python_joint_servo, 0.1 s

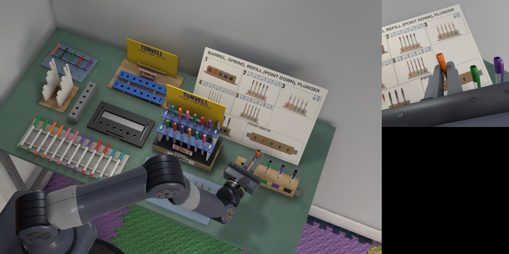R joints 56 73 72 130 69 26, 565 -463 147, 98 -18 5, -18 -98 1, 9. Torso joints 517. Base. Camera -286 -540 1689, 48 17 -86, 41 -91 4
arm.servo_j([0.978, 1.273, 1.249, 2.267, 1.202, 0.452])
arm.gripper.move(0.009)
torso.move(0.517)
base.move(0.000, 0.000, 0.000)

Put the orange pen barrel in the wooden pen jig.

arm.servo_j([0.978, 1.287, 1.244, 2.266, 1.202, 0.455])
arm.gripper.move(0.000)
